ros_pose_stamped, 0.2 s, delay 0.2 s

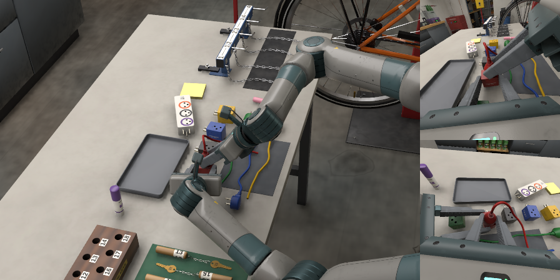R 681 -284 65, 63 -29 -72, -41 -91 1, 35. L 691 -267 38, 1 -89 -46, -100 -1 0, 49. Camera 458 959 1189, 13 -76 -64, -99 -12 -6
right_pose: {position: {x: 0.6806, y: -0.2843, z: 0.0650}, orientation: {x: 0.908, y: -0.190, z: 0.365, w: 0.083}}
right_gripper: {position: 0.0347}
left_pose: {position: {x: 0.6914, y: -0.2666, z: 0.0383}, orientation: {x: 0.608, y: -0.601, z: 0.369, w: 0.365}}
left_gripper: {position: 0.0490}

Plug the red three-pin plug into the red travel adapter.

right_pose: {position: {x: 0.6805, y: -0.2833, z: 0.0626}, orientation: {x: 0.908, y: -0.191, z: 0.364, w: 0.082}}
right_gripper: {position: 0.0517}
left_pose: {position: {x: 0.6922, y: -0.2654, z: 0.0340}, orientation: {x: 0.609, y: -0.603, z: 0.366, w: 0.361}}
left_gripper: {position: 0.0391}
